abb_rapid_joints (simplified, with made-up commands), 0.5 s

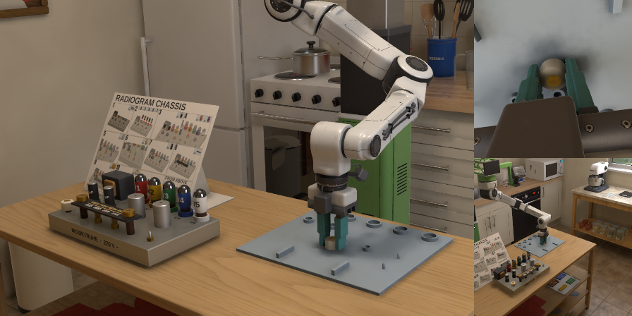R joints -102 60 102 90 -59 -80 7, 625 317 28, 1 0 -100, -2 -100 0, 31. Torso joints 518. Base. Camera 1754 1078 608, -71 -65 -27, -66 75 -5
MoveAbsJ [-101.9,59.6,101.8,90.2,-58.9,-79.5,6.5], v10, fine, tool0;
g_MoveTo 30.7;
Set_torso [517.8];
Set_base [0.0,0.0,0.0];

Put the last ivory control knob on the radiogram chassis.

MoveAbsJ [-89.2,60.8,96.0,96.3,-60.1,-87.4,-8.3], v300, fine, tool0;
g_MoveTo 20.8;
Set_base [0.0,-0.1,0.0];
